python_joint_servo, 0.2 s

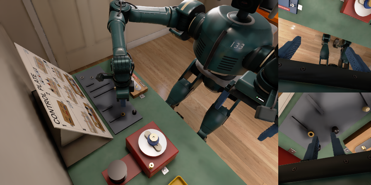R joints 101 35 -102 93 -81 84 -86, 491 -152 57, -1 0 -100, -60 -80 1, 30. L joints 149 42 -123 97 -48 97 -135, 403 223 295, 0 0 -100, 0 -100 0, 110. Torso joints 255. Base. Camera 762 209 678, -45 -44 -78, -74 67 5
right.servo_j([1.755, 0.608, -1.776, 1.622, -1.421, 1.469, -1.507])
right.gripper.move(0.030)
left.servo_j([2.604, 0.729, -2.142, 1.694, -0.844, 1.693, -2.351])
left.gripper.move(0.110)
torso.move(0.255)
base.move(0.000, 0.000, 0.000)

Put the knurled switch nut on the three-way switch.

right.servo_j([1.711, 0.508, -1.765, 1.502, -1.442, 1.454, -1.732])
left.servo_j([2.604, 0.728, -2.141, 1.694, -0.843, 1.694, -2.351])
